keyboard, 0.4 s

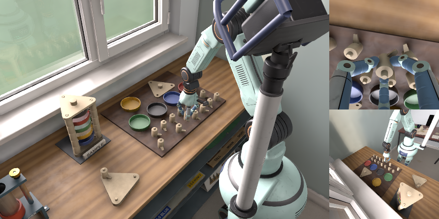R 131 955 1043, 0 100 1, -89 0 -47, 23, tips 0 -18 146, 17 10 146, -18 10 146. Base. Camera 1041, 1 66 75, 100 -2 0

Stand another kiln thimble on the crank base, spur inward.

> a37 r34 s51 e13 x15
